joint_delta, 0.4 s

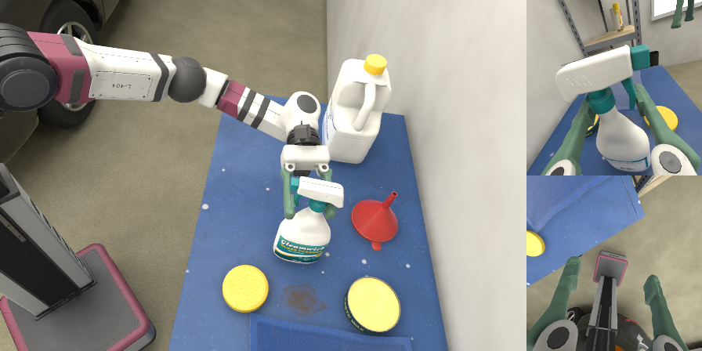R joints 89 -8 29 -164 110 -149, 522 77 231, 0 0 -100, 0 -100 0, 100. L joints -2 65 53 -24 70 -104, 440 505 200, 79 -58 -17, -59 -80 0, 57. Torso joints 823. Camera 593 193 745, -39 43 -81, 63 77 11

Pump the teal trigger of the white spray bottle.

R498500505499503500500 L517498477488514506483
